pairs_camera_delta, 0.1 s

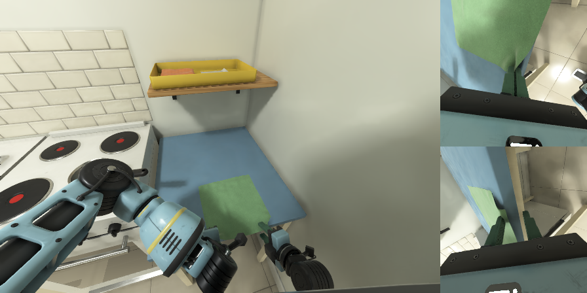R 163 323 562, -29 -2 96, 16 98 7, 36. L -30 326 517, -11 27 96, 20 95 -25, 2. Base. Head -3 40. Camera 1403, 0 -76 -64

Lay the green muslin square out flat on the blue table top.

R: position x=+1 y=+3 z=-4 rotation rx=+0.5 ry=+0.0 rz=+0.0 grip=-9 | L: position x=+0 y=+0 z=+0 grip=-2 | base forward=+0 left=+0 turn_left=+0.0
